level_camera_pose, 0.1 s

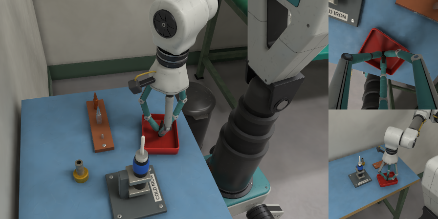R 47 535 461, 0 100 0, -12 0 99, 7, tips 0 -9 199, 9 5 199, -9 6 199. Camera 565, 7 71 70, 99 -10 0
R512634365500600500488500599007t500500500i500500500m500500500

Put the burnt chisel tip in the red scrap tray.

R512634365500600500488500599005i501501501m499500501
